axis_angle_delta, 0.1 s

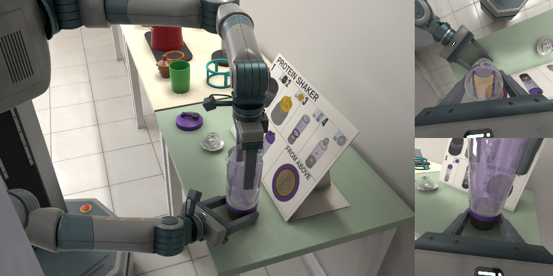R 690 278 19, 7 93 -36, 100 -7 0, 79. L 691 280 151, 0 1 -100, -75 67 0, 89. Base. Camera 1112 -312 820, -53 58 -62, 74 67 -1

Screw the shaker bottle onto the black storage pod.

right position: 0.1 0.0 0.0; rotation: -0.15 -0.44 -0.89 0.1; gripper: 7.0
left position: -0.1 0.0 0.0; rotation: 0.00 0.02 -1.00 35.0; gripper: 7.8
base: 0.0 0.0 0.0
